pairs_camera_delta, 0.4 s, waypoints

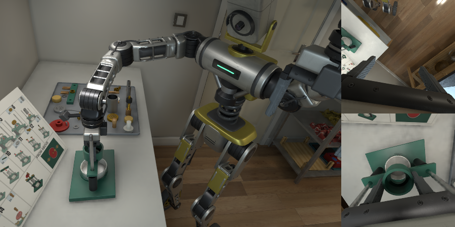R -267 125 802, -17 80 57, -21 -60 77, 68. L 224 23 388, -17 80 57, 67 52 -53, 110. Base. Camera 739, 17 -80 -57

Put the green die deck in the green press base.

R: position x=-2 y=+11 z=+7 rotation rx=-0.1 ry=-0.1 rz=+0.0 grip=-10 | L: position x=+0 y=+0 z=+0 | base forward=+0 left=+0 turn_left=+0.0
